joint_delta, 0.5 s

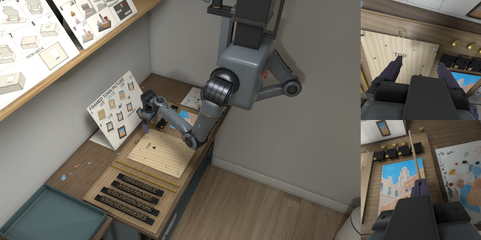R joints -54 6 -15 124 17 -20 -4, 259 -195 85, 75 0 -66, 0 -100 0, 5. L joints 10 -2 -23 91 9 -101 14, 464 92 103, 0 0 -100, 0 -100 0, 94. Torso joints 557. Base. Camera -240 1229 1370, 30 -67 -68, -90 -43 2

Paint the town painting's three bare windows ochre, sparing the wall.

R531497505501496465498495 L500500500501500500500500
